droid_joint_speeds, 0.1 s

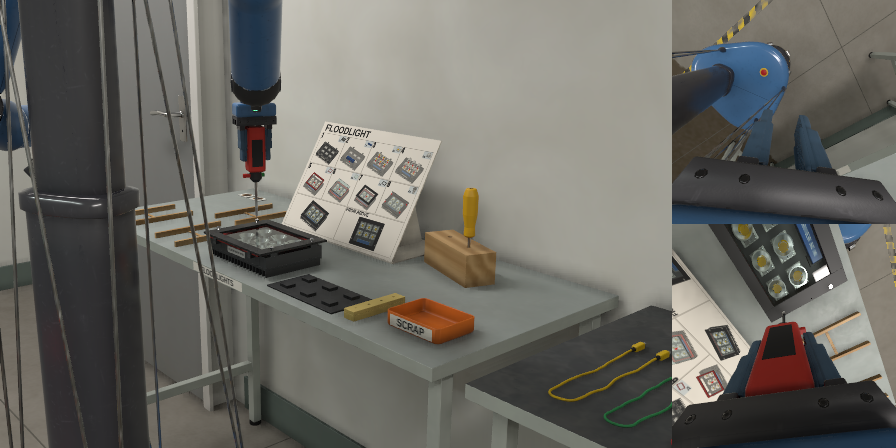R joints -27 35 66 0 -101 -14, 575 35 221, -1 0 -100, -65 76 0, 46. L joints 9 -43 127 0 -84 -84, 171 230 115, 0 0 -100, 97 25 0, 28. Torso joints 834. Base. Camera -1143 -804 557, 91 34 -26, 35 -94 0

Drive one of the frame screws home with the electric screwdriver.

[0.01, 0.00, -0.06, 0.00, 0.06, -0.01, 0.61, 0.02, 0.00, 0.00, 0.00, 0.00, -0.02, 0.70, 0.000, 0.000, 0.000, 0.00]
